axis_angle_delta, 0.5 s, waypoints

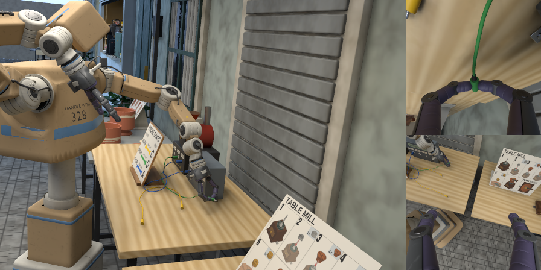R 289 -260 468, 48 35 -81, 67 -74 7, 126, tips 0 -74 146, 0 74 147. L 540 232 51, 46 -20 -87, 43 90 2, 7, tips 0 15 129, 0 -9 130. Base. Camera 760 -1346 710, -17 96 -23, 98 20 9

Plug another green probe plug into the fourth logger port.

right position: 0.0 0.0 0.0; rotation: -0.52 -0.68 -0.52 0.1
left position: -8.5 6.2 0.7; rotation: -0.01 0.02 1.00 36.8; gripper: 0.0; thumb: 0.0 -1.6 -1.1; index: 0.0 2.4 -1.8
base: 0.0 0.0 0.0
